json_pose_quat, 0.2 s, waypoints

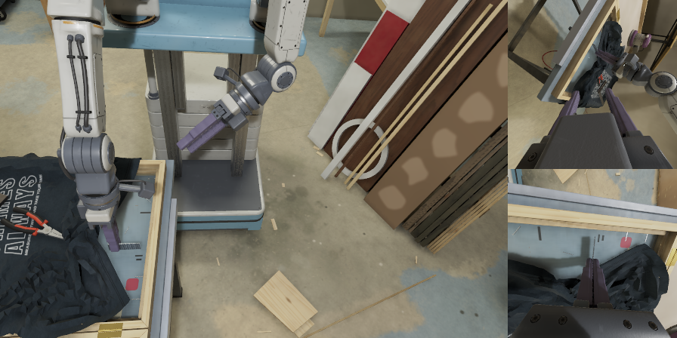R 829 -186 30, 17 0 -99, 99 0 17, 0. L 667 -35 160, 36 -76 -55, 56 -29 77, 50. Camera 1173 7 702, -63 13 -77, 9 99 10
{"right": {"position": [0.829, -0.186, 0.030], "rotation": [0.062, 0.705, 0.704, 0.059], "gripper": 0.000}, "left": {"position": [0.667, -0.035, 0.160], "rotation": [0.476, 0.804, 0.356, 0.012], "gripper": 0.050}}

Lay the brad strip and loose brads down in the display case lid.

{"right": {"position": [0.826, -0.182, 0.026], "rotation": [0.061, 0.705, 0.703, 0.063], "gripper": 0.010}}
